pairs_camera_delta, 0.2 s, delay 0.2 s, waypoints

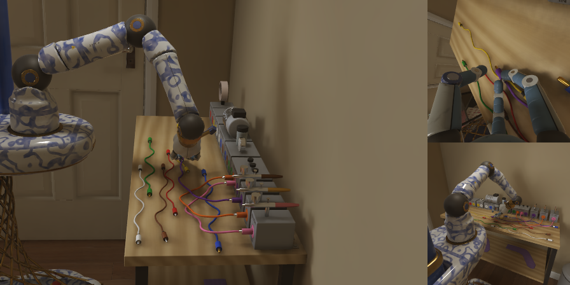R -96 37 1657, -13 32 94, 0 95 -32, 23, tips 0 -32 147, 11 7 147, -12 7 147. Base. Camera 660, 6 -93 -35

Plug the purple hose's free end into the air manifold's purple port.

position x=+21 y=+12 z=+12 rotation rx=-0.9 ry=+8.0 rz=+3.0 grip=-1 thumb thumb_x=+0 thumb_y=+0 thumb_z=+0 index index_x=+0 index_y=+0 index_z=+0 middle middle_x=+0 middle_y=+0 middle_z=+0 | base forward=+0 left=+0 turn_left=+0.1
